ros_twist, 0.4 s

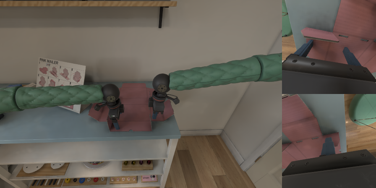R 627 -91 73, 1 11 -99, -100 2 0, 0. L 659 110 22, 12 -7 -99, 99 -2 13, 99. Base. Head -2 35. Camera 150 -3 564, 81 -3 -58, -3 -100 0

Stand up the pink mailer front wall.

right_twist: {linear: {x: 0.004, y: 0.153, z: 0.076}, angular: {x: 0.19, y: 0.36, z: 0.00}}
right_gripper: {position: 0.058}
left_twist: {linear: {x: -0.079, y: 0.011, z: 0.054}, angular: {x: 0.00, y: 0.00, z: 0.00}}
left_gripper: {position: 0.100}
cmd_vel: {linear: {x: 0.000, y: 0.000}, angular: {z: 0.002}}
head: {pan: 0.00, tilt: 0.00}
